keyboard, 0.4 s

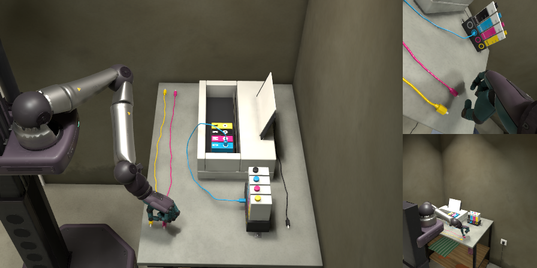R -131 1399 899, -1 94 -35, 100 0 -2, 14, tips 17 26 106, 17 68 108, 7 44 74, -10 41 66, -21 39 60. Base. Camera 1448, 0 73 69, 100 0 0

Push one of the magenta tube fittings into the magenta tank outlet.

> d1 f1
